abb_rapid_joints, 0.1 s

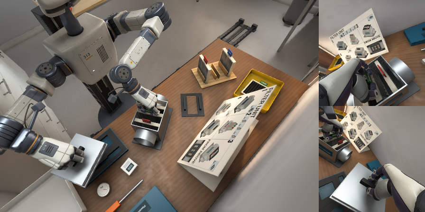R joints 78 75 -40 103 -88 92 -173, 489 -398 240, -1 1 -100, 94 34 0, 10, tips 15 33 124, 23 58 126, 6 58 125, -10 43 56, -22 42 51. L joints 113 5 -100 93 74 -84 106, 549 -88 140, 5 -11 -99, -97 -25 -2, 15, tips 17 -25 107, 18 -64 107, 7 -45 64, -10 -43 56, -22 -42 51. Torso joints 560. Base. Camera 853 -306 809, -37 35 -86, 79 60 -9
T_ROB_R: MoveAbsJ [78.2,75.4,-39.9,103.0,-88.2,91.7,-172.7], vmax, fine, tool0;
T_ROB_R: g_MoveTo 9.7;
T_ROB_R: Set_thumb [15.3,33.3,124.4];
T_ROB_R: Set_index [23.3,58.2,125.7];
T_ROB_R: Set_middle [6.2,57.8,125.3];
T_ROB_R: Set_ring [-10.1,43.1,55.9];
T_ROB_R: Set_little [-21.9,41.8,50.6];
T_ROB_L: MoveAbsJ [112.9,4.9,-100.2,92.8,73.7,-83.5,106.1], vmax, fine, tool0;
T_ROB_L: g_MoveTo 14.6;
T_ROB_L: Set_thumb [16.6,-25.1,106.6];
T_ROB_L: Set_index [18.2,-64.2,106.6];
T_ROB_L: Set_middle [6.5,-45.2,63.9];
T_ROB_L: Set_ring [-9.7,-42.7,56.4];
T_ROB_L: Set_little [-21.8,-41.8,51.1];
Set_torso [559.9];
Set_base [0.0,0.0,0.0];

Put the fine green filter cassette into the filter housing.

T_ROB_R: MoveAbsJ [78.4,75.2,-39.9,102.8,-88.3,91.9,-172.8], vmax, fine, tool0;
T_ROB_R: g_MoveTo 0.0;
T_ROB_R: Set_thumb [16.1,44.3,121.2];
T_ROB_R: Set_index [22.8,52.1,123.3];
T_ROB_R: Set_middle [6.4,52.8,123.4];
T_ROB_R: Set_ring [-10.7,42.5,55.7];
T_ROB_R: Set_little [-21.3,41.0,51.3];
T_ROB_L: MoveAbsJ [112.4,4.8,-100.5,92.6,73.2,-83.3,106.2], vmax, fine, tool0;
T_ROB_L: g_MoveTo 9.6;
T_ROB_L: Set_thumb [17.5,-28.4,104.6];
T_ROB_L: Set_index [18.2,-61.2,105.6];
T_ROB_L: Set_middle [6.3,-44.3,63.6];
T_ROB_L: Set_ring [-9.8,-42.5,56.2];
T_ROB_L: Set_little [-21.4,-41.9,51.2];
Set_base [0.0,-0.1,0.0];
